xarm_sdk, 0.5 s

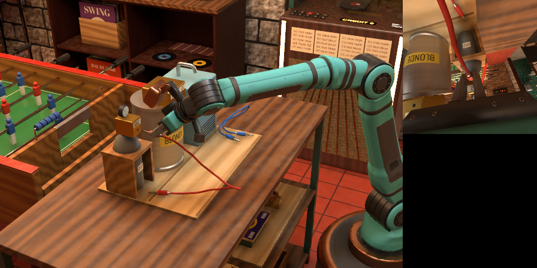R 621 642 239, 74 9 -67, -12 99 0, 14. Camera -278 1702 1029, 49 -71 -50, -83 -56 -2
arm.set_servo_cartesian([621.1, 641.6, 239.0, -179.7, 48.2, -172.7])
arm.set_gripper_position(110)

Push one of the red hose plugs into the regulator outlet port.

arm.set_servo_cartesian([625.8, 642.7, 238.9, -179.6, 48.2, -172.6])
arm.set_gripper_position(0)
